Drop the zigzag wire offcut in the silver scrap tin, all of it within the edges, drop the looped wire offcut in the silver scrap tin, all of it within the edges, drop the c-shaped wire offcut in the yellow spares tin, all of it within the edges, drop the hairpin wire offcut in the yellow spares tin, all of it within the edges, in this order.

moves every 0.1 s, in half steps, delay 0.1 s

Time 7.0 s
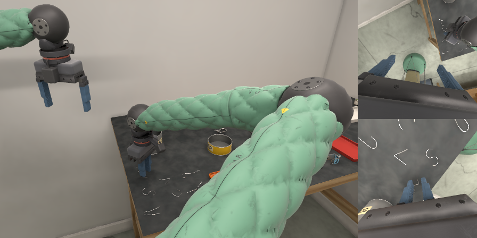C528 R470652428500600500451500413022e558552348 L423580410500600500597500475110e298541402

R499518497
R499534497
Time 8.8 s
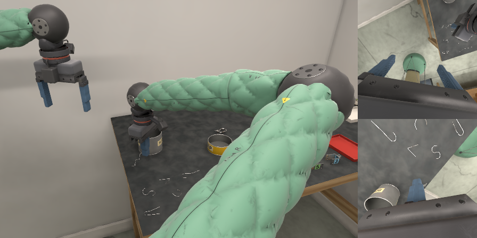C528 R470635435500600500460500408000e556546347 L423580410500600500597500475110e298541402

R501496498
hold
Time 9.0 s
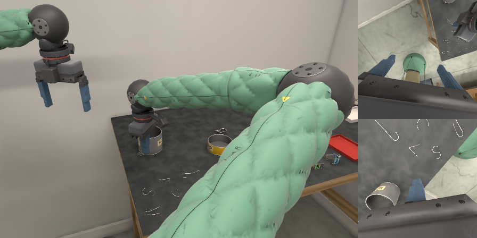C528 R470635435500600500461500408000e556545347 L423580411500600500597500475110e298541402

hold
hold
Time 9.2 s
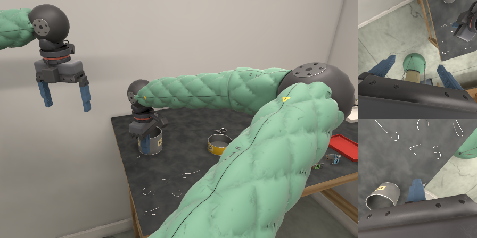C528 R470635435500600500461500408000e556545347 L423580411500600500597500475110e298541402

hold
hold
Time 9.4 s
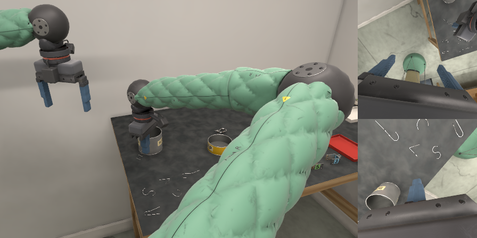C528 R470634435500600500461500408000e556545347 L423580410500600500597500475110e298541402

R504468521500490500500
R506438548500480500500
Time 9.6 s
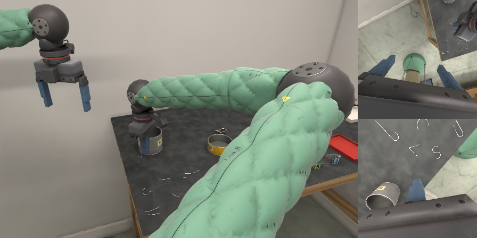C528 R470634435500600500462500408000e556545347 L423580410500600500597500475110e298541402

R507430574500474500500
R509442591500472500500e450506545
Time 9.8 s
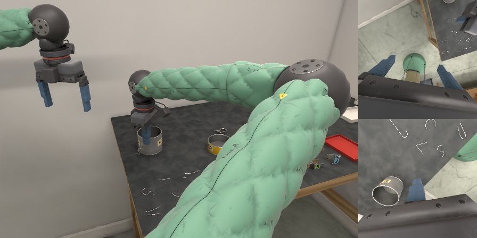C528 R471627442500600500470500405000e554544348 L423580410500600500597500475110e298541402

R510460601500470500500e443516552
R510476604503470499500e437526558
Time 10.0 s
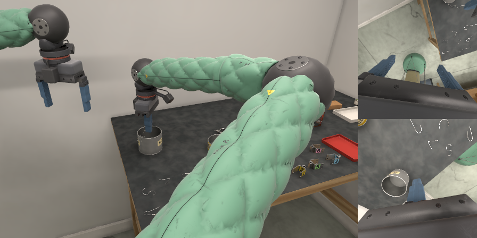C528 R472621452500600499480499402000e550543352 L423580410500600500597500475110e298541402

R511504602503472499500e435542562
R511530591503472499500e438556561
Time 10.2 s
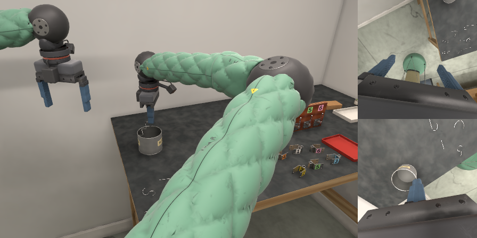C528 R473620464500600500491500400000e544545357 L423580411500600500597500475110e298541402

R509566563501472498500e451568552
R506590534501472498500e468574539
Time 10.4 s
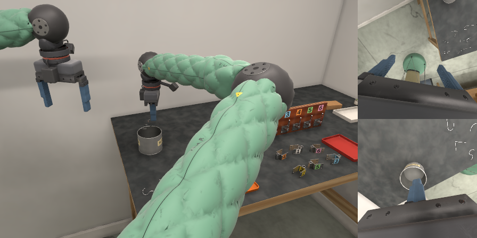C528 R474624473500600500502500400000e539549363 L423580411500600500597500475110e298541402

R503590511502480501500e478562529
R503570499502488501500e486550520
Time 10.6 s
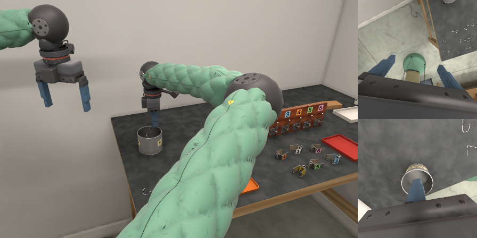C528 R475635476500600499511499401000e536555366 L423580411500600500597500475110e298541402

R502538497
hold
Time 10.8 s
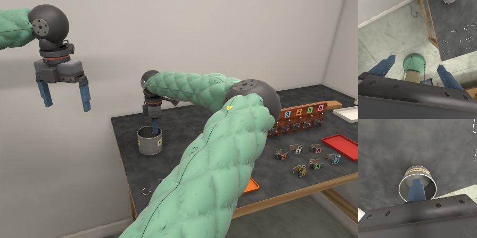C528 R475642476500600499515499401000e536559367 L423580411500600500597500475110e298541402

hold
hold
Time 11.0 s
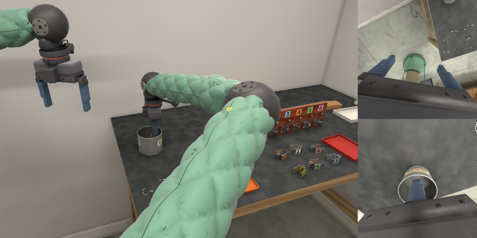C528 R475642476500600500515500401000e536560367 L423580410500600500597500475110e298540401

R502498497
hold
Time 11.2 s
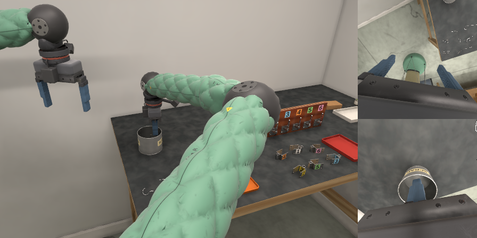C528 R475642476500600500515500401000e536560367 L423580410500600500597500475110e298541401

hold
hold
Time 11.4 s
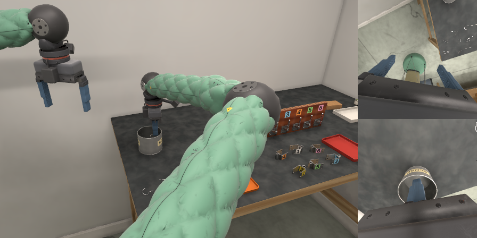C528 R475642476500600500515500401000e536560367 L423580411500600500597500475110e298541402

hold
hold
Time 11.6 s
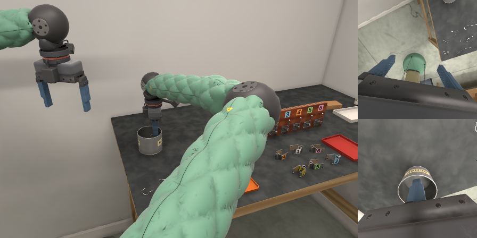C528 R475642476500600500515500401000e536560367 L423580411500600500597500475110e298541402

R501496498500500500522
hold
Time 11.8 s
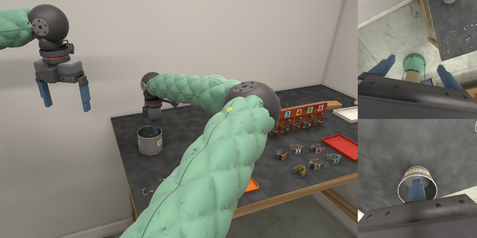C528 R475642476500600500514500401000e536560367 L423580410500600500597500475110e298541402

hold
hold
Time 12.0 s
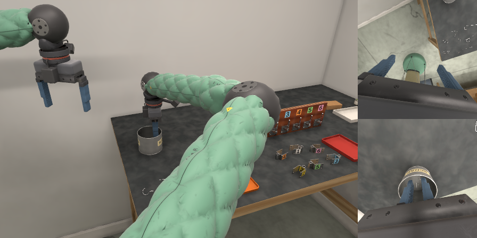C528 R475642476500600500514500401022e536560367 L423580411500600500597500475110e298541402

hold
hold
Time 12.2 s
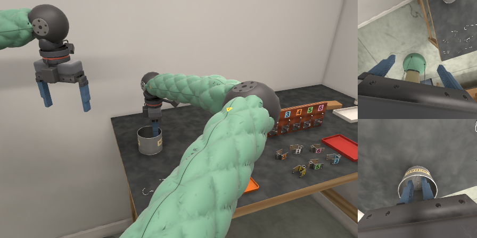C528 R475642476500600500515500401022e536560367 L423580411500600500597500475110e298541402

hold
R504464493500494500500
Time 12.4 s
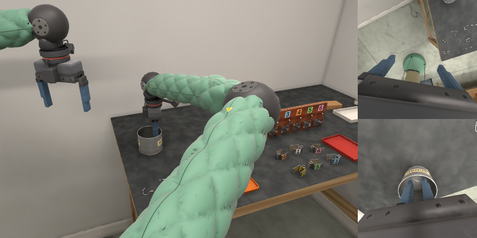C528 R475642476500600500515500401022e536560367 L423580410500600500597500475110e298541402

R509436485500488500500
R527442462502482501500
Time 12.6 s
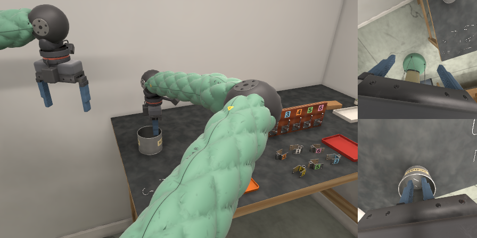C528 R475638476500600500517500402022e536559367 L423580411500600500597500475110e298541402

R544472438500478500500
R559500424500478500500
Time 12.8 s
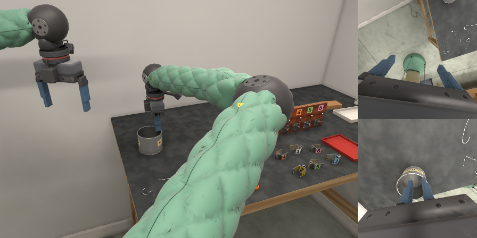C528 R479633471500600500524500403022e541556363 L422580410500600500597500475110e298540402

R565516413500476500500e571510447
R568524410500474500500e571514442
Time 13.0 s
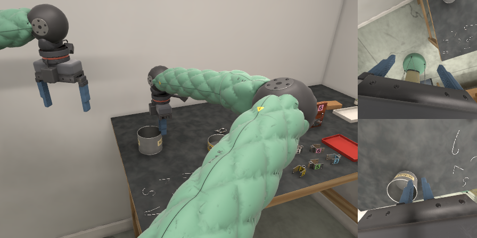C528 R485634463500600501533500405022e549555357 L423580410500600500597500475110e298541402

R564522412500474500500e567518442
R565522411497474501500e564518440
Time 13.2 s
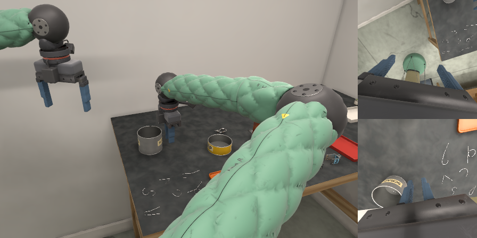C528 R492636453500600501542501409022e557555350 L423580410500600500597500475110e298541402

R564522412497476501500
R565522411498476499500
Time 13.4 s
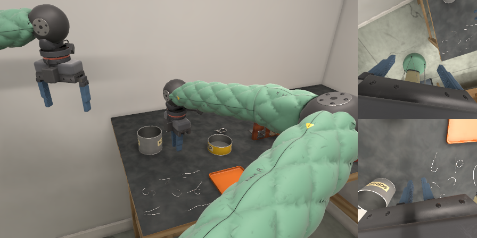C528 R499639444500600500550500414022e565556342 L423580410500600500597500475110e298541402

R565524411500474500500
R564526412500474500500
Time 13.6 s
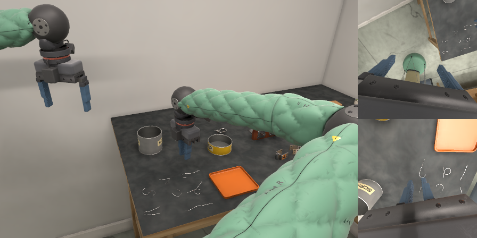C528 R506642435500600500558500418022e573557333 L423580410500600500597500475110e298541402

R559530421497476501500e543522439
R542538441498480499500
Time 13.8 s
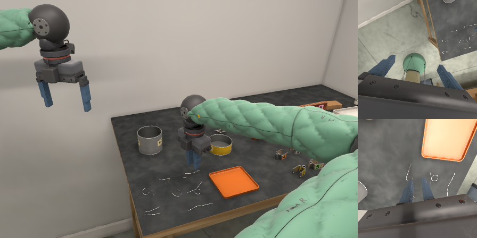C528 R513645426500600501565501424022e580560324 L423580410500600500597500475110e298541402

R522542467500486500500
R506530485498492499500
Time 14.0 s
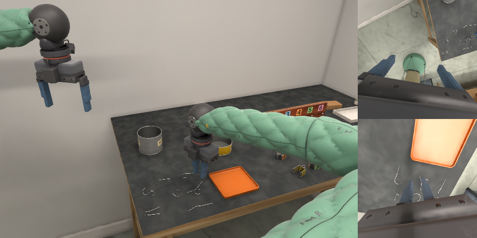C528 R517650420500600500571500429022e584561318 L423580410500600500597500475110e298541402

hold
R497498498500500500500
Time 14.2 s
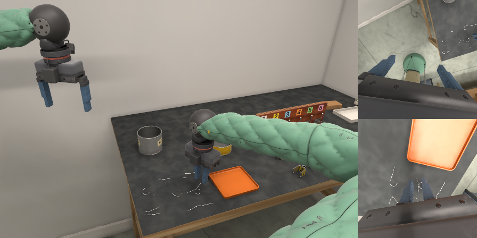C528 R518652419500600500572500431022e584564317 L423580410500600500597500475110e298541402

hold
R499498497500500500494
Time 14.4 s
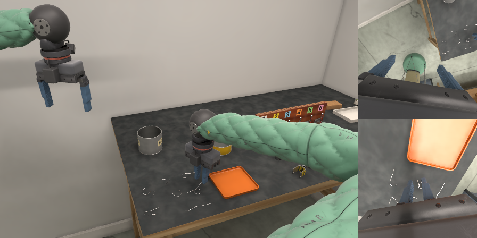C528 R518653419500600500572500431022e585564317 L423580411500600500597500475110e298541402

R498514499
R498530499500500500494
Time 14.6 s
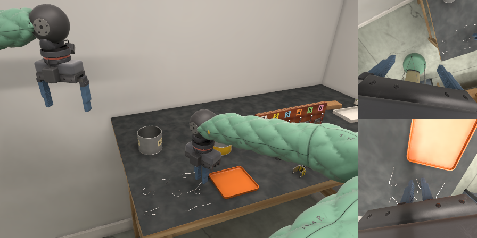C528 R518653419500600500572500431016e585564316 L423580410500600500597500475110e298541402

R498530499500500500494
R498514499500500500496
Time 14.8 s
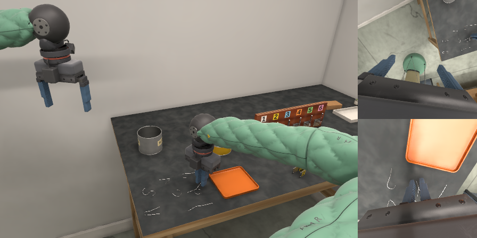C528 R518657419500600500572500431010e585565317 L423580410500600500597500475110e298541402

R498504499501500498497
R498498499501500498497
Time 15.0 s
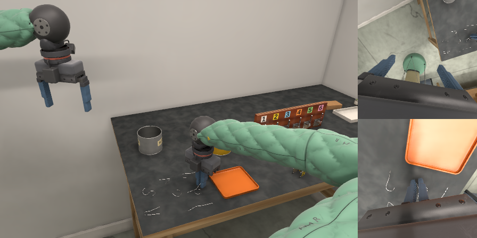C528 R518658419500600500572500431004e584566317 L423580411500600500597500475110e298541402

hold
hold
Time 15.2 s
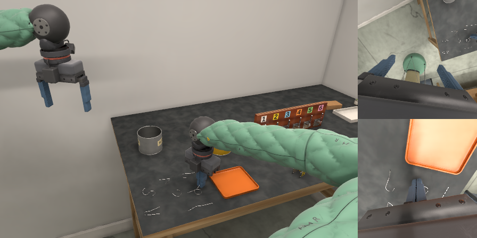C528 R518659419500600500572500431001e584566318 L423580410500600500597500475110e298541402

hold
R497494498
R495482501
R491466507
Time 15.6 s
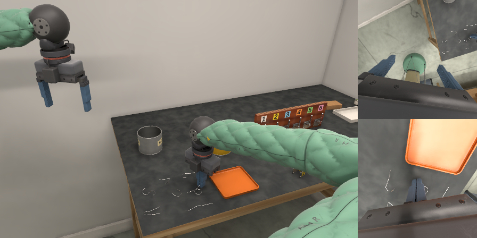C528 R518658419500600500572500431001e584566318 L423580410500600500597500475110e298541402

R486450515500502500500e483480525
R479438524500506500500
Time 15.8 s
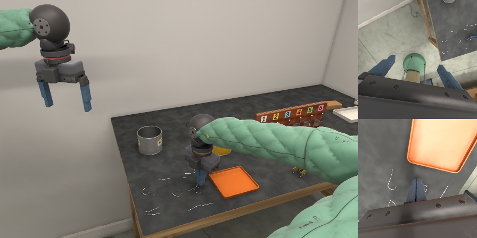C528 R517656420500600500572500431001e584565318 L423580410500600500597500475110e298541402

R472436532500510500500
R470446535500512500500
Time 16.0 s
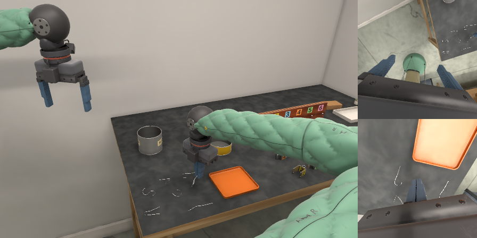C528 R515649423500600500571500429001e582562320 L423580410500600500597500475110e298541402

R479464524500510500500
hold
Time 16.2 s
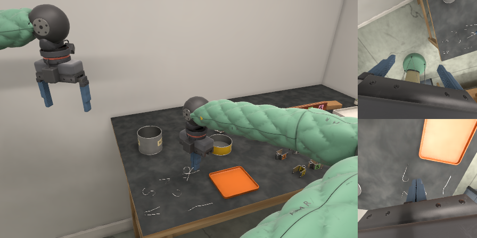C528 R512644427500600500568500426001e580560323 L423580410500600500597500475110e298541402

hold
hold
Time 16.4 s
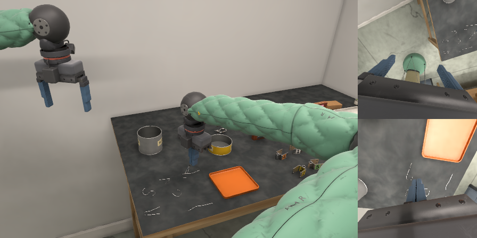C528 R511642428500600500566500425001e579559324 L423580411500600500597500475110e299541402

hold
hold
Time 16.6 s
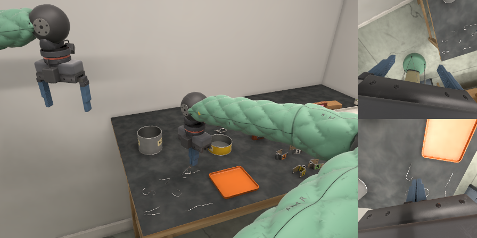C528 R511642428500600500566500425001e579559324 L423580410500600500597500475110e298541402

R496496500
R494496499
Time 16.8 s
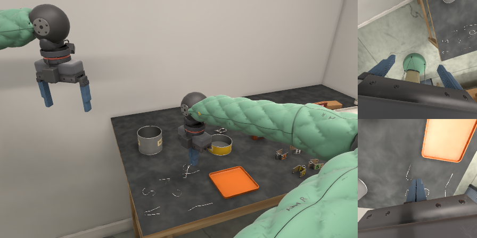C528 R511642428500600500566500425001e579559324 L423580410500600500597500475110e298541402

hold
hold
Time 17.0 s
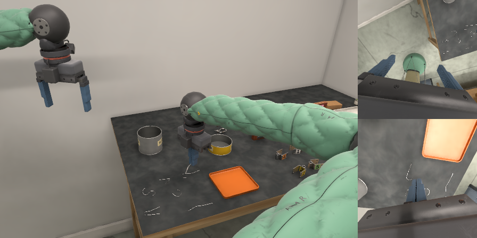C528 R511642428500600500566500425001e579559324 L423580410500600500597500475110e298541402

R498498499
hold
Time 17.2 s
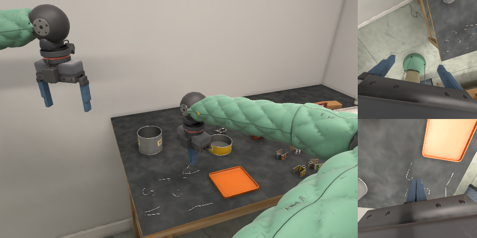C528 R511642428500600500566500425001e579559324 L423580410500600500597500475110e298541402

hold
hold
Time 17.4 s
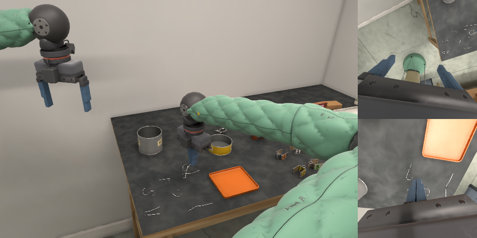C528 R511642428500600500566500425001e579559324 L423580410500600500597500475110e298541402

hold
R477478526500508500500
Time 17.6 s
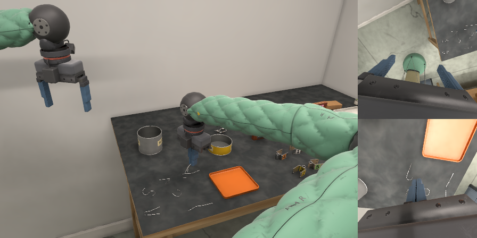C528 R511642428500600500566500425001e579559324 L423580410500600500597500475110e298541402

R456462555500516500500
R438458577500522500500e433482586
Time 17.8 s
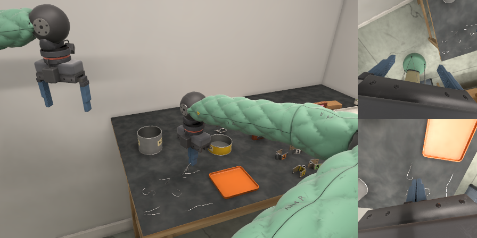C528 R510641430500600500565500424001e578559326 L423580410500600500597500475110e298541402

R433466581501524498500 L496498500
R430466586501526498500
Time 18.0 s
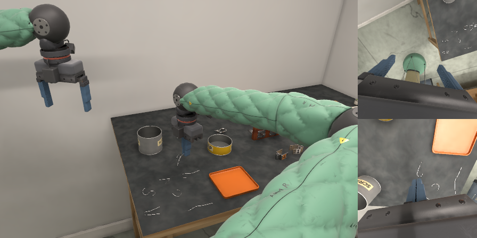C528 R504637438500600499558500419001e572556334 L423580410500600500597500475110e298541402

R434470584500524500500
R430468586502524501500
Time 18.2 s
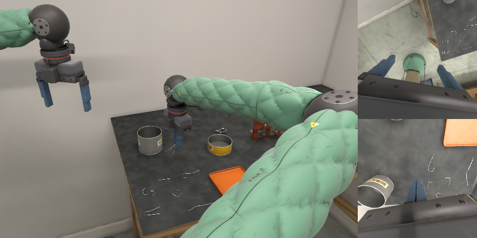C528 R496634447500600499550499414001e564554342 L423580411500600500597500475110e298541402

R433472586503524499500e406500584
R433482586503526499500e402508583
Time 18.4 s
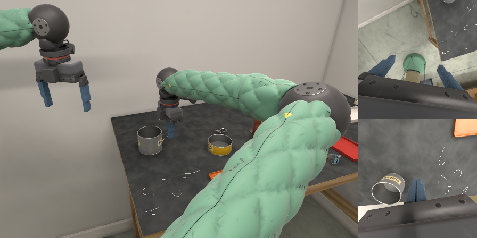C528 R489631457500600499542499409001e556554351 L423580411500600500597500475110e298541402

R435498582502526501500e402520579
R448536564500524500500
